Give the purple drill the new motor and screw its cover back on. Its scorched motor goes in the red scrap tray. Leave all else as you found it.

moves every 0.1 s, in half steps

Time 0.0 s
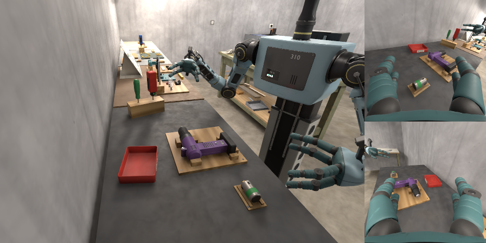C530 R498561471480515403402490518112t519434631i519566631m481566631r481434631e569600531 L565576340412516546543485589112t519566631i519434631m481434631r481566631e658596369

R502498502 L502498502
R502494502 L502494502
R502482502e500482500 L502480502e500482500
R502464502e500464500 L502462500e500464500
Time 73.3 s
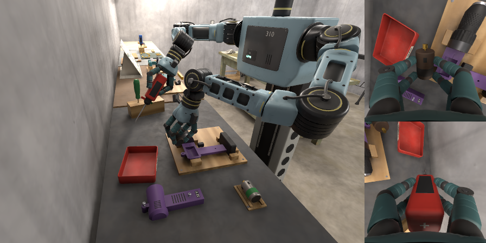C530 R468566434449576461420441489033t519475630i519524630m481524630r481473630e496521532 L491594389469595505580523555028t519521630i519477631m481477631r481522630e572547344

L454504494510468533500
L457504495509468531500
L455504496509468531500
L455504496511468529500
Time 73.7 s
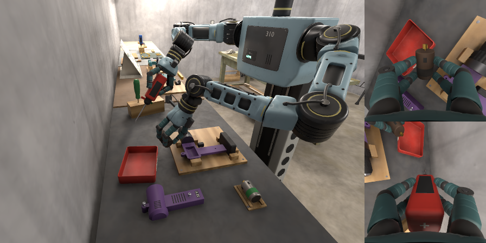C530 R468566434449576461420441489033t519475630i519524630m481524630r481473630e496521532 L482595388452587502562532572028t519521630i519477631m481477631r481522630e573550345

L453504496512468524500
L455504496515470518500
L453504496520474509500
L452504494524478500500
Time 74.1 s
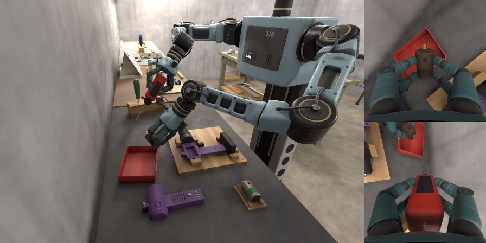C530 R468566434449576461420441489033t519475630i519524630m481524630r481473630e496521532 L472596387442581500544531585028t519521630i519477631m481477631r481522630e571554349

L450504495529480489500
L450500493531482482500
L450500495533484478500
L452500494533486478500
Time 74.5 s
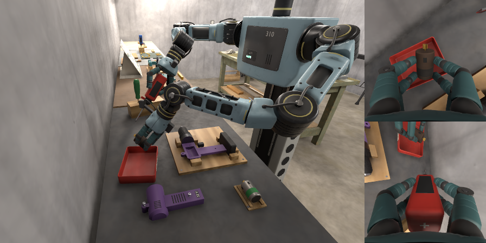C530 R468566434449577461420441489033t519475630i519524630m481524630r481473630e496521532 L463597386450586510535510593028t519521630i519477631m481477631r481522630e563552356

L469500497522490486500
hold
L502496500502498500500
R506496499
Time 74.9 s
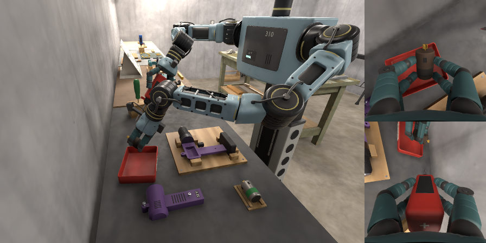C530 R468566434449576461420441489033t519475630i519524630m481524630r481473630e496521532 L459598386455588516531499595028t519521630i519477631m481477631r481522630e559551360

hold
hold
hold
L504528501e499504504
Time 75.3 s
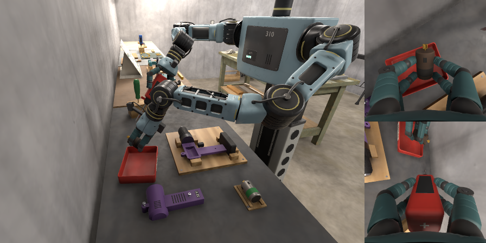C530 R468566434449577461420441489033t519475630i519524630m481524630r481473630e496521532 L459598386455588516531499595028t519521630i519477631m481477631r481522630e559551360

L507556503500500502500e502514510
L506562501
L506546501
L504534499
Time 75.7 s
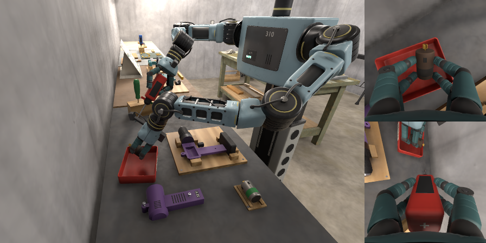C530 R468566434449576461420441489033t519475630i519524630m481524630r481473630e496521532 L459607386455588516531499595028t519521630i519477631m481477631r481522630e559553361

L504528499
L504518499
hold
hold
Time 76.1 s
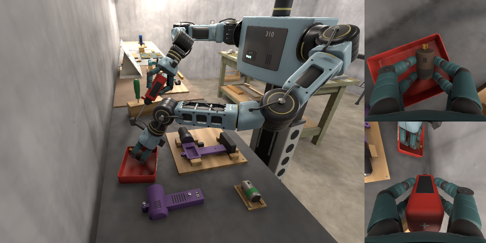C530 R468566434449576461420441489033t519475630i519524630m481524630r481473630e496521532 L459612386455588516531499595028t519521630i519477631m481477631r481522630e559554363

Lt500480492m500535482
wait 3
L504494499
hold
hold
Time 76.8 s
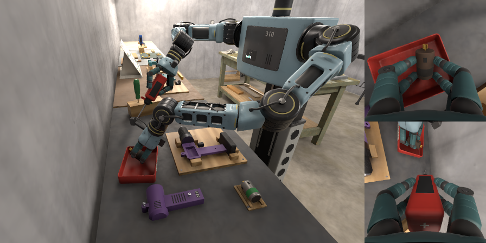C530 R468566434449576461420441489033t519475630i519524630m481524630r481473630e496521532 L459611386455588516531499595028t519521630i519477631m481477631r481522630e559554363

hold
L504498499t500485495i500527488m500527488r500474489
Lt500495498i500510497m500510497r500491497
Lt500501500i500499500m500499500r500501500
Lt500503500i500497500m500497500r500503500
Lt500505500i500494500m500495500r500504500
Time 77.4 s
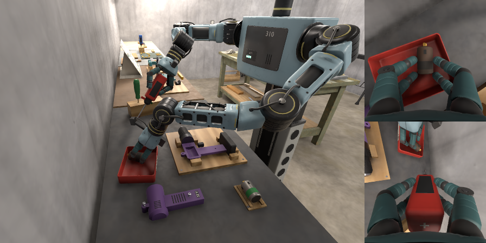C530 R468566434449576461420441489033t519475630i519524630m481524630r481473630e496521532 L459611386455588516531499595031t519523630i519476631m481475631r481524631e559554363

Lt500506501i500493500m500494500r500506500
Lt500505501
hold
L504492499
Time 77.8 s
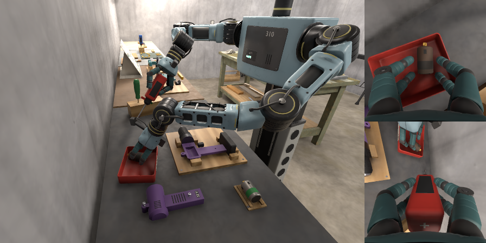C530 R468566434449576461420441489033t519475630i519524630m481524630r481473630e496521532 L459611386455588516531499595042t519529631i519470631m481470631r481529631e559554363

L504458499t500501500
L510424496496502501500t500499500i500501500m500501500r500499500
L529428489487508506500t500500501r500500501
L550456483477514510500
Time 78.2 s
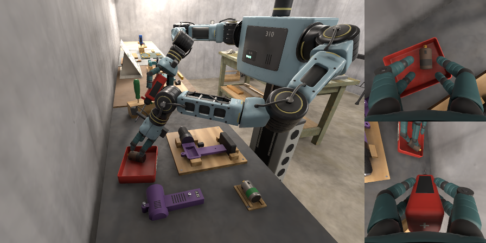C530 R468566434449576461420441489033t519475630i519524630m481524630r481473630e496521532 L462601385453587513534504594042t519529631i519471631m481471631r481529631e561552358

L565482476470520513500
L572492473466522512500e559498443
L574496471464522512500t500500499
L576498470464524512500
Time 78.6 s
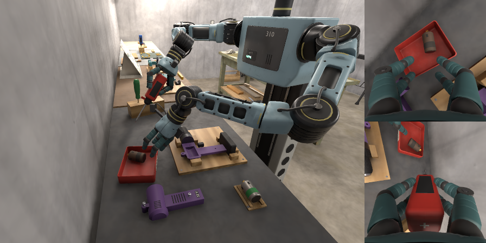C530 R468566434449576461420441489033t519475630i519524630m481524630r481473630e496521532 L474599379447584501544527586042t519529631i519471631m481471631r481529632e572552348

L580498470468524512500
L584498467471524511500
L589496464477524508500
L595496461481526505500
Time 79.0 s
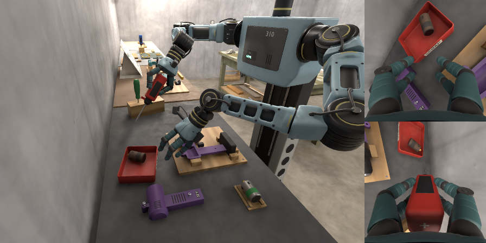C530 R468566434449576461420441489033t519475630i519524630m481524630r481473630e496521532 L488598373440580495553544572042t519529631i519471631m481471631r481529632e586551339

L598496458484526503500
L604496455488526500500
L609496452493528497500
L615496451497528496500
